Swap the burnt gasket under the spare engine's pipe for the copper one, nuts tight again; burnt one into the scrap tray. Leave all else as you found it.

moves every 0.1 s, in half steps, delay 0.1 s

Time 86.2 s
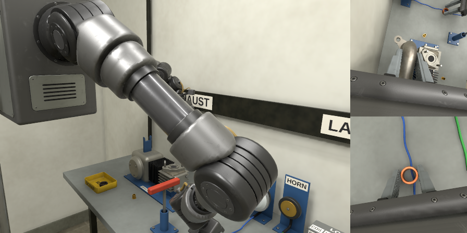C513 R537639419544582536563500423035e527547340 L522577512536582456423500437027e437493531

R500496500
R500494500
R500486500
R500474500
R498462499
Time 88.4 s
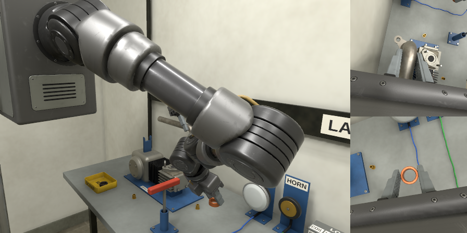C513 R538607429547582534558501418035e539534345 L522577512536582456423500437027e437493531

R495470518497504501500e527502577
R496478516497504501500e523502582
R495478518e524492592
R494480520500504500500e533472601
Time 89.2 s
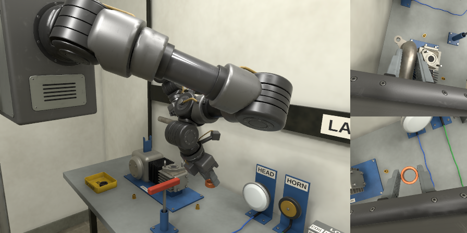C513 R535596437548582532554502416035e551517386 L522577512536582456423500437027e437493531

R485476537496506500500e486398669
R480472543497506501500e466414656
R468468558498508499500e442418666
R457464574498510499500e418410674
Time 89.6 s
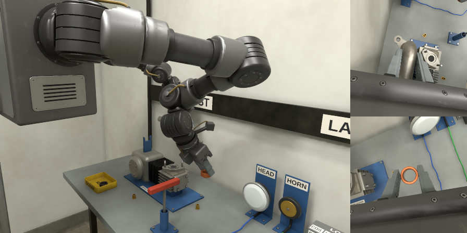C513 R531591446549582530551501414035e546500417 L522577512536582456423500437027e437494532

R448466590498512499500e398408665
R442482594500512500500e387424646
R439498595500510500500e393454613
R437508594500510500500e404486588
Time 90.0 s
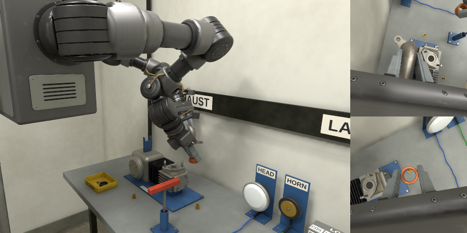C513 R520587464552581526544500410035e525485445 L522577512536582455423500437027e437493531

R438516589499510502500e425512562
R439516590500510500500e427522552
R442516589502510501500e433524546
R447522585500508500500e436530541
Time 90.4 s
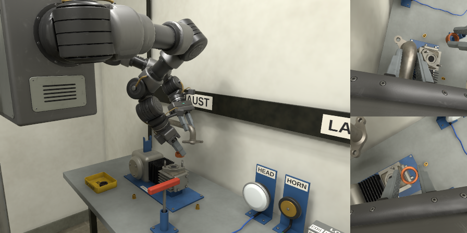C513 R508591481553582521538500407035e510489457 L522577512536582456422500437027e437494532

R467524571502508501500
R487538547500506500500e478546511
R506532523502504501500
R511526508
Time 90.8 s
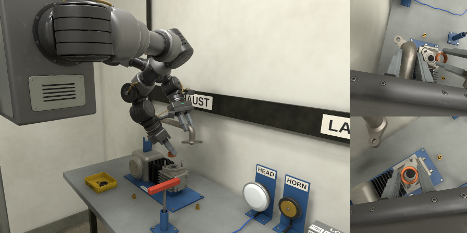C513 R504596492554582519533499406035e504496460 L522576512536582456423500437027e437493532

R509514500
R503502499501500498500
R498498499
hold
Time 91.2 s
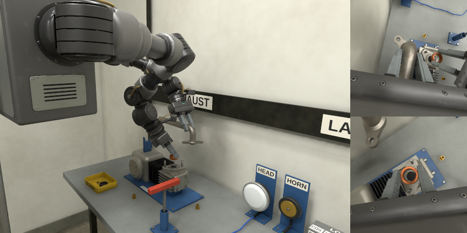C513 R505598492554582519533500406035e504497460 L522577512536582456422500437027e437493531

hold
R501508498
R501520498
R498532499
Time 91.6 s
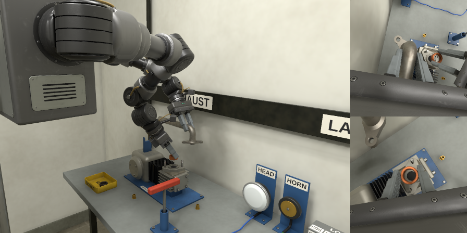C513 R506600492554582519533500406035e504499460 L522577512536582456423500437027e437493531

R497536501
R497532501
R498524499
R499518497e506526492
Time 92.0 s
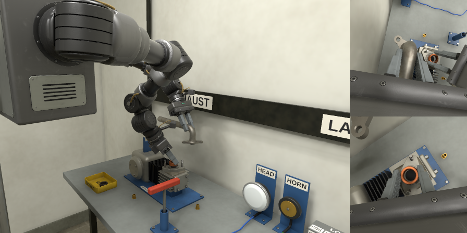C513 R505606492555582519533500406035e503504460 L522577512536582456423500437027e437493531

R498514499e510528489
R500514500
R498516499
R498514499
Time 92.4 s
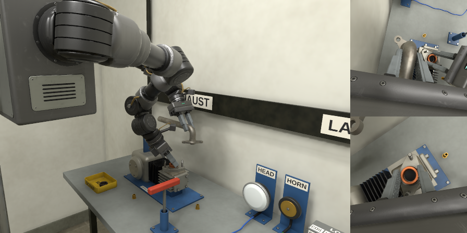C513 R505607492555581519533500406035e504508458 L522576512536582456423500437027e437493531

hold
hold
R498512499
R498504499
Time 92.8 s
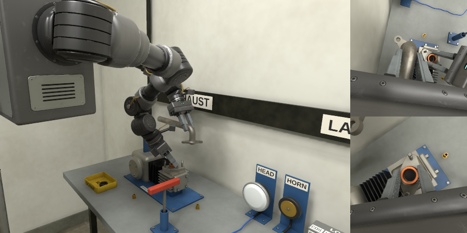C513 R505608492556581519533500406035e504508458 L522577512536582456423500437027e437494531

R498498499
R498496499
hold
hold
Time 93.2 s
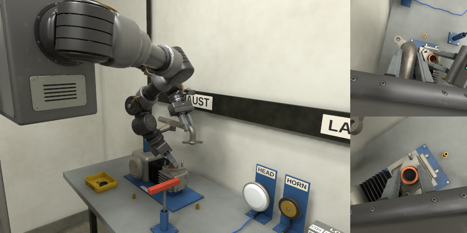C513 R505608492554582519533500406035e504507458 L522577512536582455423500437027e437493531

R498496499500500500517
hold
hold
hold
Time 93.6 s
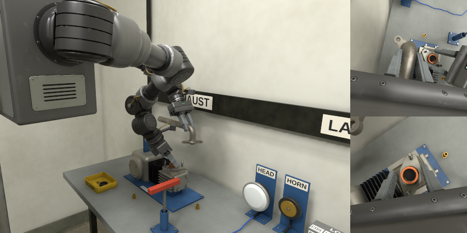C513 R505607492554582519533500406052e505507458 L522577512536582456423500437027e437493531

R498498499
R495492497
R488482496
R480466492500498500500
R474456489500496500497
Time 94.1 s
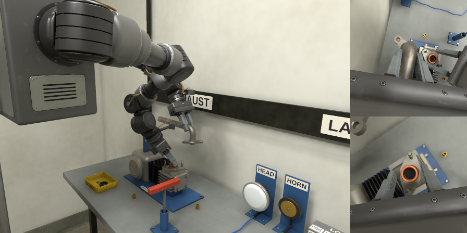C513 R503604492554582519533500406052e504505459 L522577512536582456423500437027e437493531

R490458485500488500500
R509468487498478499500
R534482486497468501494
R548492487497462501490 L501498498502500501500
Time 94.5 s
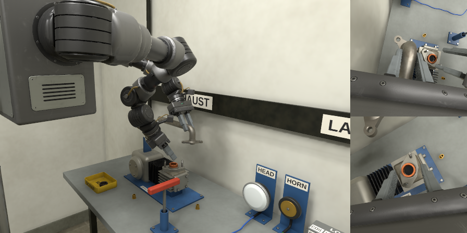C513 R504597489551582526545499411044e510499457 L522577512536582456423500437027e437493531

R555496486499460502500e587482437
R555496486499460502495e598492420
R555494486499460502500e606500402
R552494487500460500496e600510390
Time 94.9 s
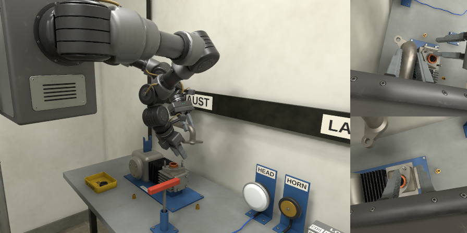C513 R515597487542583537567499426034e528496443 L522577512536582456423500437027e437493531

R550494486500458500500e593508382
R549498485500458500497e584510379 L498498499
R545502483499458502500e568514380 L490500493
R538510479499458502500e555526382 L479502484
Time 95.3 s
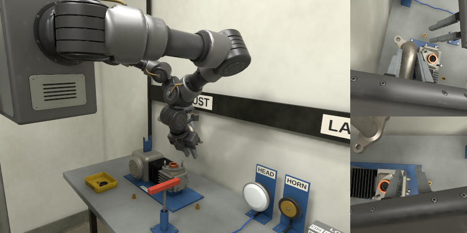C513 R524596484531583547585498447027e544498421 L522577511536582456423500437027e436493532

R527520474499458502500e543536387 L459506470
R517532468500458500500e530542400 L444508457
R512540464500458500500e521538412 L433512447
R508542463500458500500e513538423 L432512444
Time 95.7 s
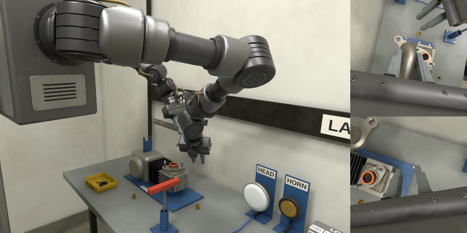C513 R529602479517583553596498471027e551505401 L513579504536582456423500436027e430492538

R509544462499458502500e508538428 L435518448
R509542462500458500500e506532437 L445520458
R511542463500458500500e503526447 L465530473
R509542462500458500500e499528454 L482536486
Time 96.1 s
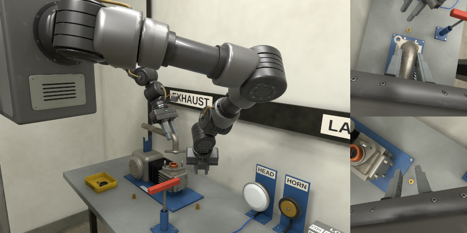C513 R531610471502584555600499499027e552511389 L502583495536582456423500437027e424494543

R509542462497460501500e498524465 L495538497
R510544460497460501500 L498536499
R511544463498460499500 L498530499
R508544463500458500500e495522488 L498522499
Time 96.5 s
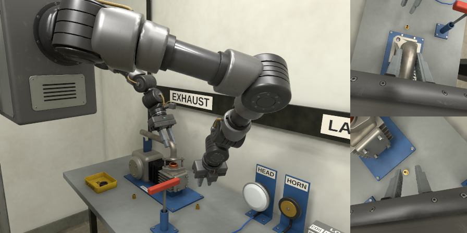C513 R533618464487584552597499526027e552515384 L502590495536582456422500437027e425500542

R500544478500458500500e491526504 L497514501
R491544491499460502500 L498512499
R485546508497460501500
R482546513497464501500
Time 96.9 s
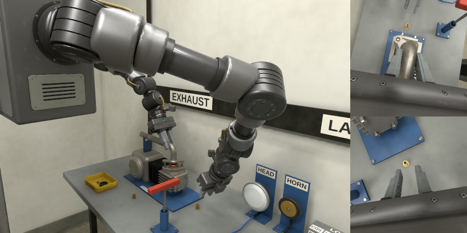C513 R532627461473584546586500551027e550520388 L502592495536582456423500437027e425501541

R484534517498472499500
R488524510498482499500
R494510503500490500500
R498504499
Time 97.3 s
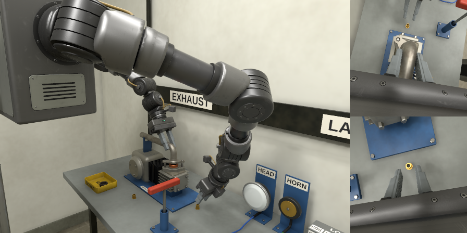C513 R529632464466585541578500563027e547523395 L502592495537582456423500437027e425501541

hold
hold
hold
R499504502 L499512497
R497508505 L499520497
